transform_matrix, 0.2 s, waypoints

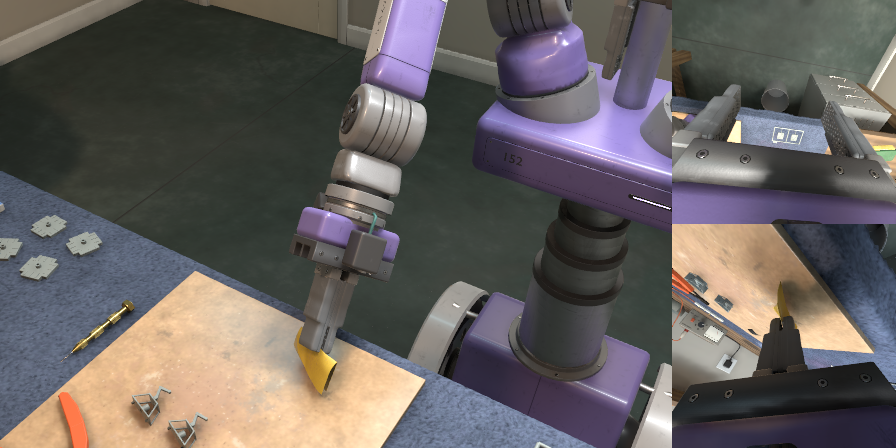R 683 -132 947, 68 8 -73, -64 55 -53, 2. L 399 82 1171, 0 0 -100, 0 100 0, 94. Camera 1093 144 1493, -66 -41 -63, -53 85 0
right matrix: -0.359 -0.641 0.679 0.683 -0.830 0.552 0.083 -0.132 -0.428 -0.534 -0.729 0.947; gripper: 0.002
left matrix: -1.000 0.000 0.000 0.399 0.000 1.000 0.000 0.082 0.000 0.000 -1.000 1.171; gripper: 0.094

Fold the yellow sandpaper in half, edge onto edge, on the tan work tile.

right matrix: -0.205 -0.654 0.729 0.677 -0.897 0.423 0.128 -0.130 -0.392 -0.627 -0.673 0.942; gripper: 0.000
